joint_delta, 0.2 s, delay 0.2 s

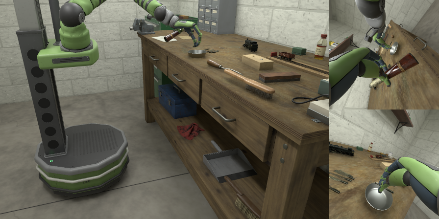R joints -54 81 -84 118 -18 -17 95, 689 -361 969, 40 -21 -89, 58 -69 42, 2, tips 16 32 147, 23 49 144, 6 49 144. L joints 0 49 32 104 8 -9 -95, 673 -128 1008, 58 -18 -80, -5 97 -25, 23, tips 15 -24 147, 23 -62 144, 6 -62 144. Torso joints 498. Camera 90 -1688 1230, 27 87 -41, 95 -30 -1

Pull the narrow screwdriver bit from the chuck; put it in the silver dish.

R502506501499498498508498t501505500i500497499m500498499 L500500500500500499500485t501477499i498517493m499510495
